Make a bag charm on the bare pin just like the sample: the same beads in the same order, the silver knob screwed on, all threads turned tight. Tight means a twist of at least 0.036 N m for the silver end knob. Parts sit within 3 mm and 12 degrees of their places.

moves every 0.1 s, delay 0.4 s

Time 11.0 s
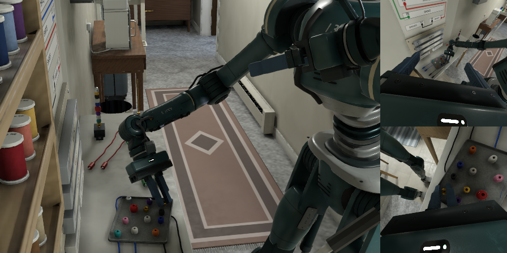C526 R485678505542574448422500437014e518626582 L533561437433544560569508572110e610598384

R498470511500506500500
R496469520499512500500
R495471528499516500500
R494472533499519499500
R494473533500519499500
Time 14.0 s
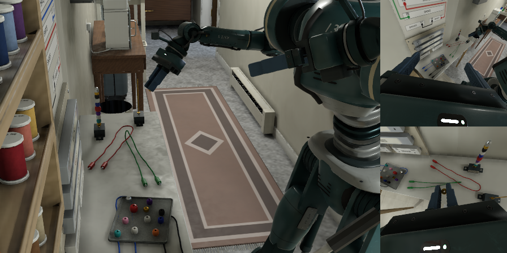C526 R468632598441574467451500587014e570604636 L533561437433544560569508572110e610598384

R495496536501519500500
R496497534501518500500
R496497529500516500500
R497499521500511500500
R498499514500507500500
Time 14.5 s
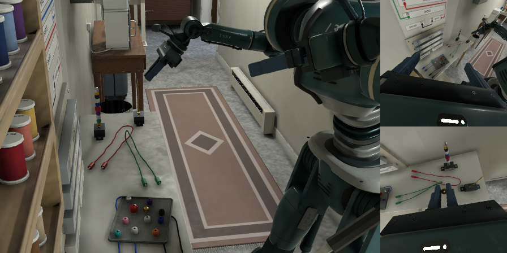C526 R465630617434574488483501599014e574606635 L533561437433544560569508572110e610598384

hold
hold
hold
hold
R498503505
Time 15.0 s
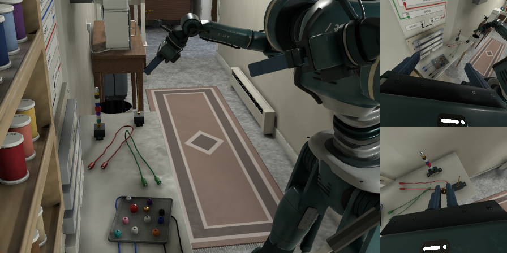C526 R464629629433574502505501600014e573606635 L533561437433544560569508572110e610598385

R495505512
R491509521
R489512527
R490510525501501500500
R493507517
R497503508
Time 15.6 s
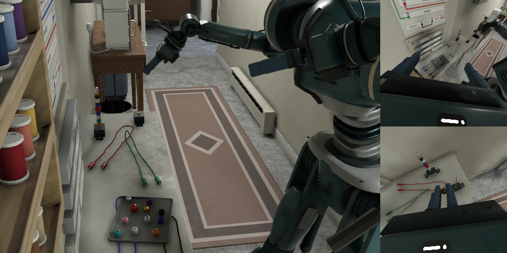C526 R462631632433574502504501600014e573606635 L533561437433544560569508572110e610598385

hold
hold
R500500500
R499500500
R495502500
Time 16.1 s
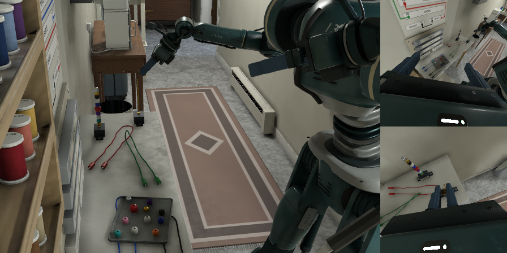C526 R459635641433574503505500600014e570605635 L533561437433544560569508572110e610598385

R490503500
R486505500
R486506501
R491507501
R497509500
R500511499
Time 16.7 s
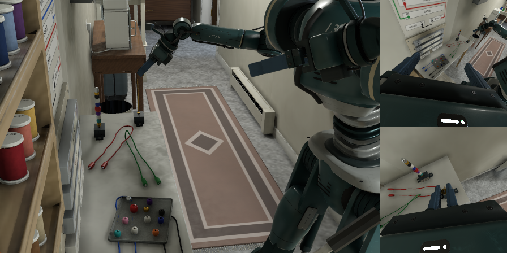C526 R456636641433574503505500600014e568605635 L533561437433544560569508572110e610598385

R500513500
R500521500
R500531500
R500540500
R500544500
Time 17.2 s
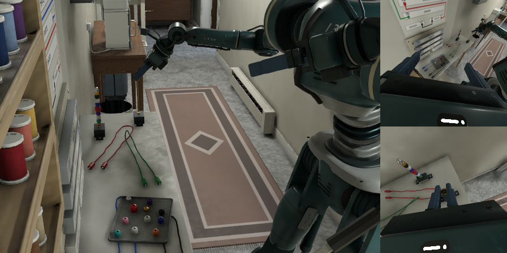C526 R453640641433574503505500600014e564604636 L533561437433544560569508572110e610598385

R500544500
R500539500
R501528501
R501517500500500500510
R501508500
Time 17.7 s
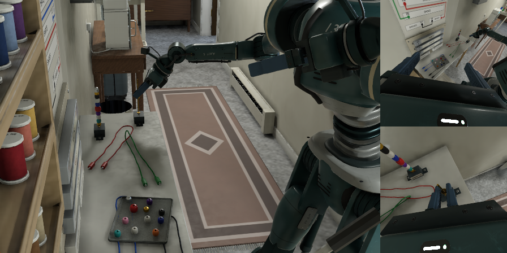C526 R453659641433574503505500600014e564609633 L533561437433544560569508572110e610598384

R500503500
hold
hold
hold
R505498500
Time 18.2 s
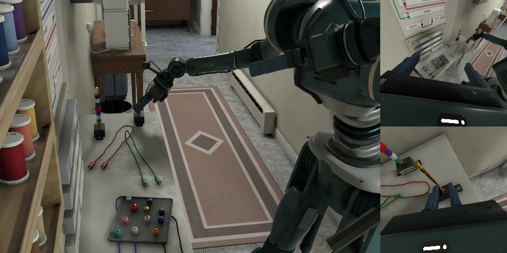C526 R453670641433574503505500600024e563614630 L533561437433544560569508572110e610598384

R512495498
R521491493500498501500
R525488484499496501500
R518487466499492500500
R506488450499488500500
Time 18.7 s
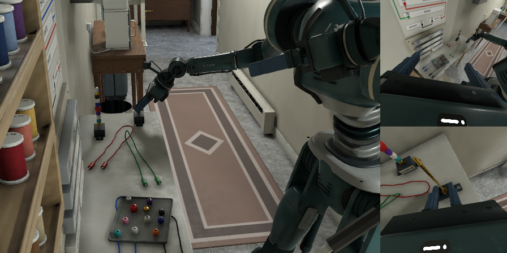C526 R454669641433575504505500600024e563613630 L533561437433544560569508572110e610598385

R499490442499486501500e498498502
R499490442499486501500
R500490442500487500500
R499491442500487500500
R499492442499487501500
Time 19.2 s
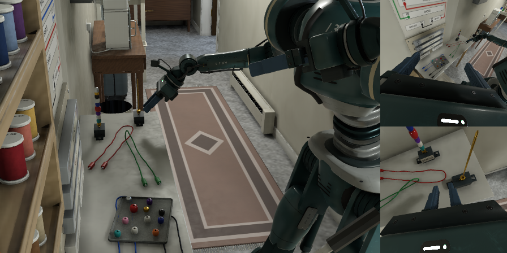C526 R462663625433574494492501600024e573612631 L533561437433544560569508572110e610598385

R499493442499487501500
R500495442499486501500
R500496442499485501500
R500497441499484500500
R500497441499485500500
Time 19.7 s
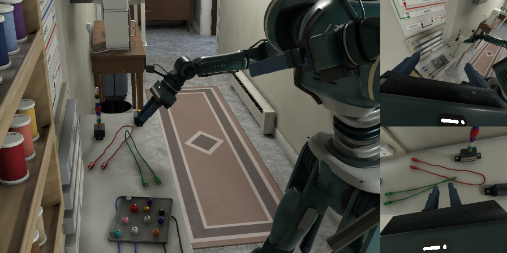C526 R461659595435573478469501595024e569613631 L533561437433544560569508572110e610598384

R500498442499485501500
R501499443499485501500
R500500443499486501500
R500502443499486501500
R500503442499486501500
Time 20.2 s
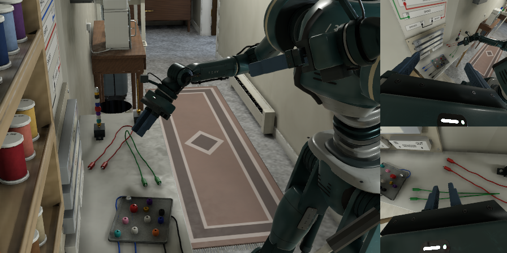C526 R460657564443572461445501583024e557617626 L533561437433544560569508572110e610598384

R501503443499487500500
R500504443499487501500
R500505443500486501500
R501506443500485501500
R501506444499486501500
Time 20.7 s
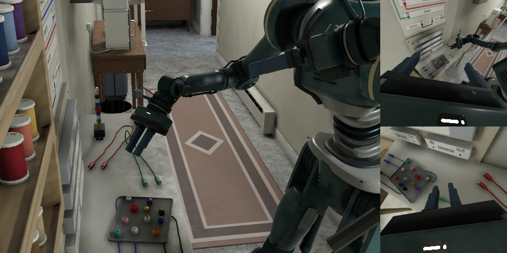C526 R460658534453571447425501567024e544626614 L533561437433544560569508572110e610598384

R501508444499486501500
R500508445499486501500
R500508450500488501500
R500508457500490500500
R501506469499492500500
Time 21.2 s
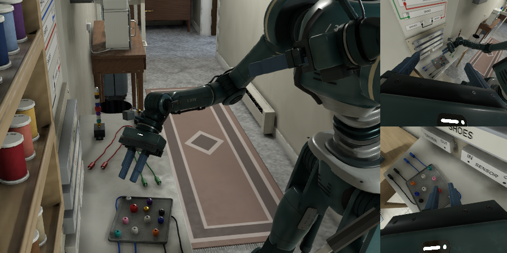C526 R460661504467570436411500546024e531631595 L533561437433544560569508572110e610598384

R500503481499495500500
R500501492
hold
hold
hold
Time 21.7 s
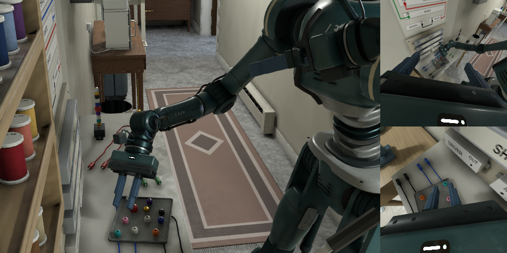C526 R460665482480569430404500527024e522631576 L533561437433544560569508572110e610598384

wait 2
R498504496
R496508491
R494512485
R492515483
R494517488
